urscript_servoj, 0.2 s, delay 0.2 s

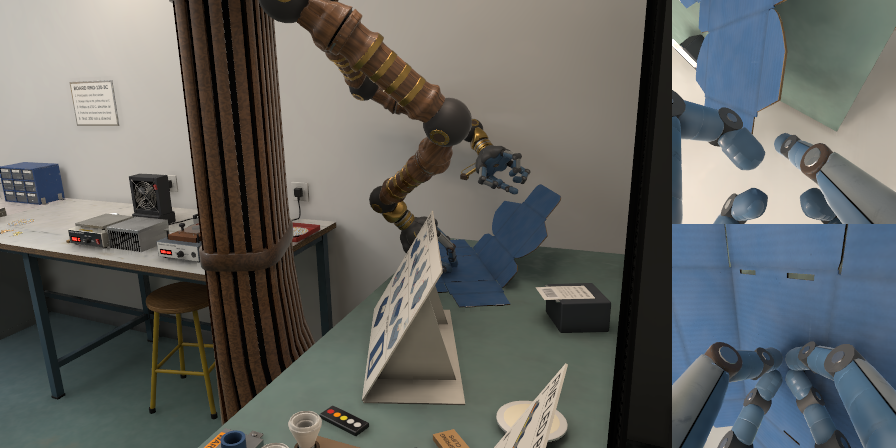R joints -4 53 -133 90 6 -82 -5, 450 130 26, 67 8 -74, -60 64 -48, 12, tips 0 -16 179, 16 0 179, 1 15 179, -16 0 179. L joints 80 60 -111 83 118 -41 -80, 676 355 196, 40 -68 -61, -31 52 -79, 15, tips 0 0 179, 34 0 132, 0 -35 132, -34 0 132. Torso joints 597. Base. Camera 308 -1533 629, -11 96 -27, 99 10 -5
servoj([-0.0643, 0.9206, -2.3151, 1.5779, 0.1043, -1.4306, -0.0841]) # right
rq_move(240) # right
set_thumb([0.000, -0.016, 0.179]) # right
set_index([0.016, 0.000, 0.179]) # right
set_middle([0.001, 0.015, 0.179]) # right
set_ring([-0.016, 0.000, 0.179]) # right
servoj([1.3890, 1.0521, -1.9353, 1.4555, 2.0534, -0.7233, -1.3985]) # left
rq_move(235) # left
set_thumb([0.000, 0.000, 0.179]) # left
set_index([0.034, 0.000, 0.132]) # left
set_middle([0.000, -0.035, 0.132]) # left
set_ring([-0.034, 0.000, 0.132]) # left
set_torso([0.597])
set_base([0.000, 0.000, 0.0000])

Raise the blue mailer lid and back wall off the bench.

servoj([-0.0674, 0.9123, -2.3183, 1.5619, 0.1066, -1.4128, -0.0823]) # right
rq_move(208) # right
set_thumb([0.000, -0.016, 0.178]) # right
set_index([0.038, 0.015, 0.186]) # right
set_middle([0.012, 0.040, 0.188]) # right
set_ring([-0.015, 0.000, 0.179]) # right
servoj([1.5107, 0.9311, -1.9748, 1.3598, 2.0650, -0.7753, -1.5867]) # left
set_index([0.034, 0.000, 0.133]) # left
set_middle([0.000, -0.035, 0.133]) # left
set_ring([-0.034, 0.000, 0.133]) # left
set_torso([0.594])
set_base([0.000, 0.000, -0.0003])
